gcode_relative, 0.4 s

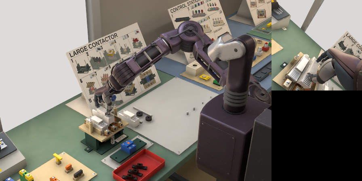R 538 51 135, 0 2 -100, 100 -1 0, 25, tips 13 14 104, 13 65 105, 6 38 52, -8 35 47, -19 35 43. Base. Camera -394 896 979, 58 -63 -52, -74 -67 -1

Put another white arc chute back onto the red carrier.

G91 G1 X0.3 Y-0.3 Z-8.9 A0.0 B0.0 C0.0 S9.9
